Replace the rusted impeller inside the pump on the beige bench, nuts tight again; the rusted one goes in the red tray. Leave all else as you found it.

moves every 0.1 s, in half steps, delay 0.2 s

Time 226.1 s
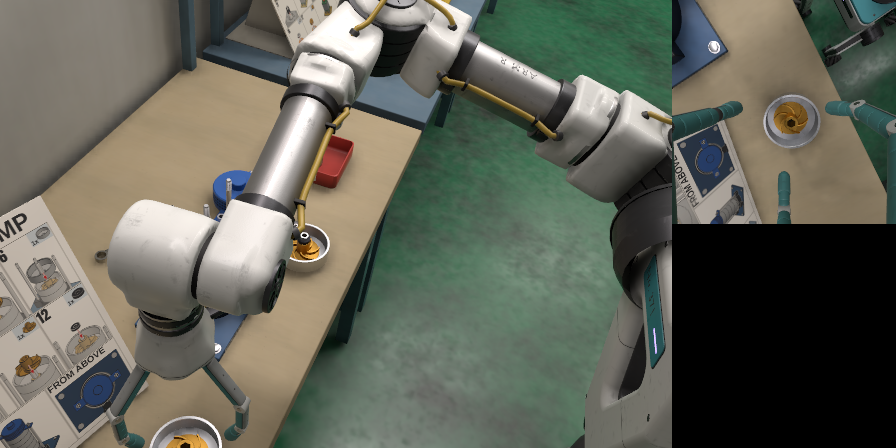C546 R476673337501600500516500401106t500441699i551530700m449530700e524580414

hold
hold
hold
hold
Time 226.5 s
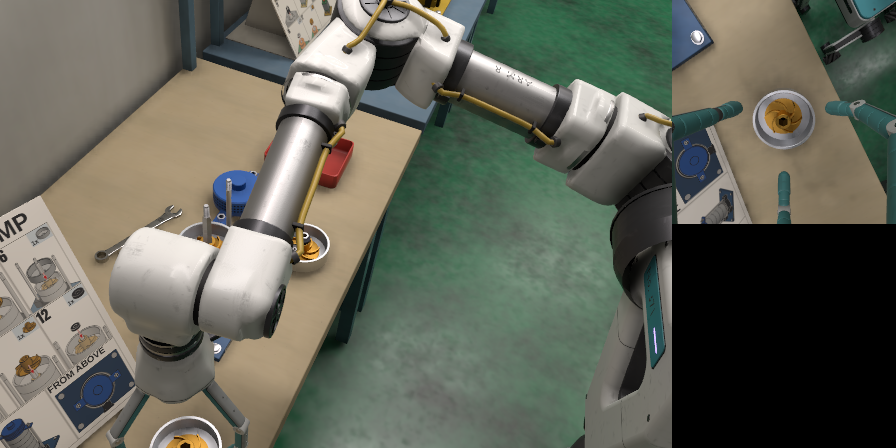C546 R477677335500600500516500401106t500441699i551530700m449530700e522583412

R501520498
R501542496
R501556496e492528492
R501554496
R503550495
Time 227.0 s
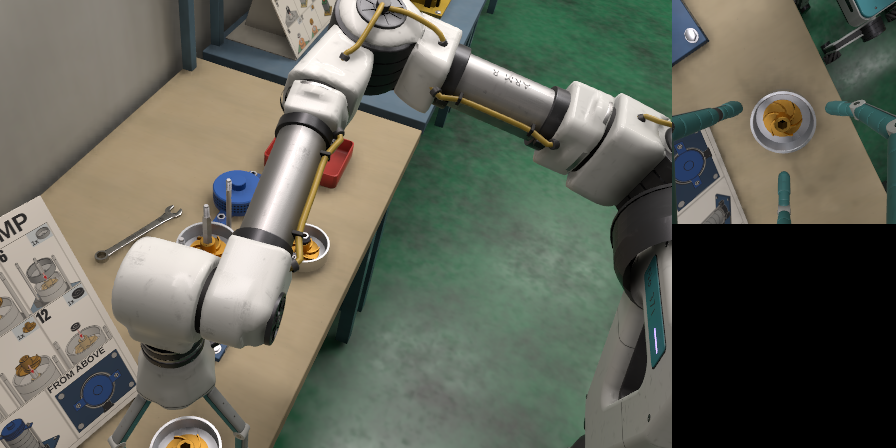C546 R476682334500600500516500401106t500441699i551530700m449530700e522586411

R503544495
R501532498
hold
hold
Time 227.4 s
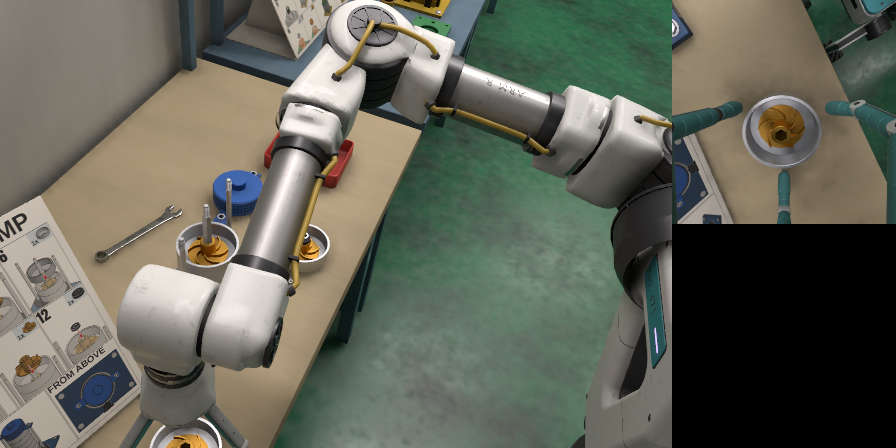C546 R477689334500600500516500401106t500441699i551530700m449530700e521589410

Rt500503500i498499500m502499500
Rt500509500i493496500m507496500
Rt500513500i490494500m510494500
Rt500512500i490494500m510494500
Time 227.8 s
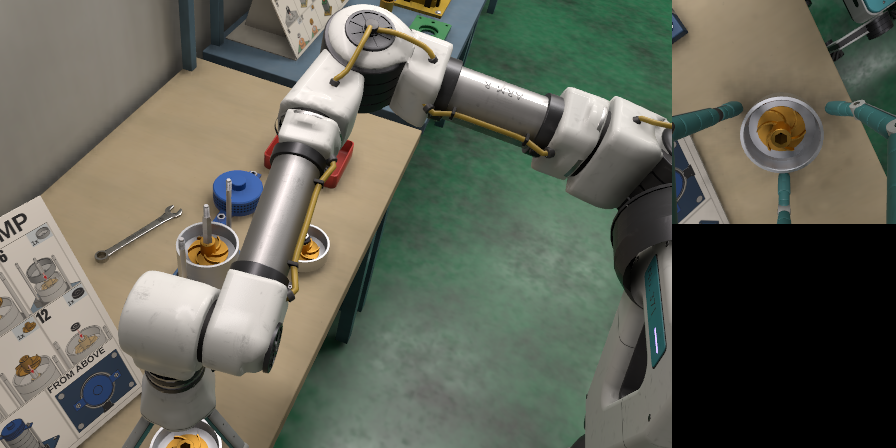C546 R477690334500600500516500401103t500442699i550529700m450529700e521590410

Rt500502500i498498500m502498500
Rt500507499i491494499m509494499
Rt500515498i480488497m520488497
Rt500521497i475485495m526485495
hold
Rm524486495
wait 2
R501476498
R502454500
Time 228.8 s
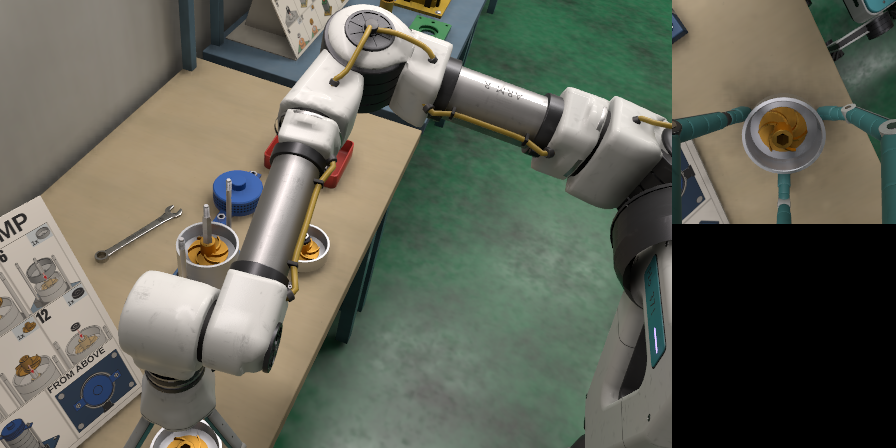C546 R477691334500600500516500401082t500453699i541524699m459524699e521590410

R501434506
R502420516e512460518
R500408535e522448532
R498392554
